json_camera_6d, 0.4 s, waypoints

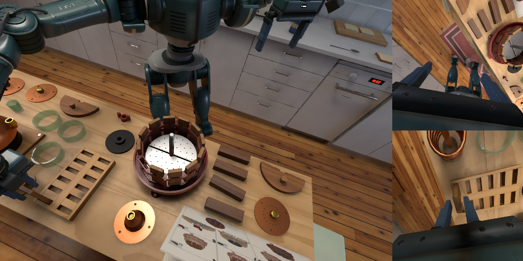R -454 159 488, -11 59 80, 37 -72 59, 27. L 234 -249 528, -11 59 80, -94 21 -28, 110. Base. Camera 653, 11 -59 -80
{"right": {"position": [-0.454, 0.159, 0.488], "rotation": [-0.921, -0.364, 0.137, 0.372, -0.721, 0.585], "gripper": 0.027}, "left": {"position": [0.234, -0.249, 0.528], "rotation": [0.333, 0.778, -0.533, -0.936, 0.207, -0.283], "gripper": 0.110}, "base": [0.000, 0.000, 0.000]}

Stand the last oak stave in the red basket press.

{"right": {"position": [-0.456, 0.165, 0.496], "rotation": [-0.922, -0.363, 0.133, 0.369, -0.721, 0.587], "gripper": 0.000}, "left": {"position": [0.234, -0.250, 0.528], "rotation": [0.333, 0.778, -0.533, -0.936, 0.207, -0.283], "gripper": 0.110}, "base": [0.000, 0.000, 0.000]}
